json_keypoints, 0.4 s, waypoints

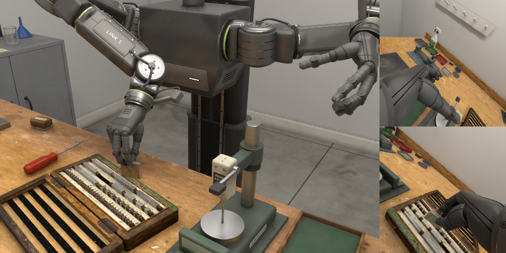R 442 107 120, 17 12 -98, 98 7 17, 4, tips 12 32 105, 20 48 105, 5 49 105, -8 35 47, -18 35 43. L 363 456 341, 62 -66 -42, -61 -75 27, 81, tips 13 10 103, 18 -89 104, 3 -89 105, -11 -90 102, -24 -88 86. Camera 928 602 525, -74 -52 -43, -57 82 0
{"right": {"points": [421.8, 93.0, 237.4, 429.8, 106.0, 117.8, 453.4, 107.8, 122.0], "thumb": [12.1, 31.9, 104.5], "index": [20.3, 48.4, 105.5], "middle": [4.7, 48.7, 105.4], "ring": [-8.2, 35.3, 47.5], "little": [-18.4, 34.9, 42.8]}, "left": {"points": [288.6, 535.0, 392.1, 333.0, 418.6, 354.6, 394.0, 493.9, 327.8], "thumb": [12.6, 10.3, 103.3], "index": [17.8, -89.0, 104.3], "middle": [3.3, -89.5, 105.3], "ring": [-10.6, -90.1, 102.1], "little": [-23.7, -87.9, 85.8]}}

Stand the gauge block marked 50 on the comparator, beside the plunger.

{"right": {"points": [417.6, 115.7, 232.0, 434.4, 148.0, 117.3, 452.2, 154.9, 123.5], "thumb": [14.1, 46.9, 99.5], "index": [18.3, 39.2, 102.6], "middle": [4.9, 41.0, 102.2], "ring": [-8.2, 35.9, 46.9], "little": [-18.1, 35.0, 42.7]}, "left": {"points": [288.6, 534.7, 392.0, 333.0, 418.3, 354.5, 394.1, 493.6, 327.8]}}
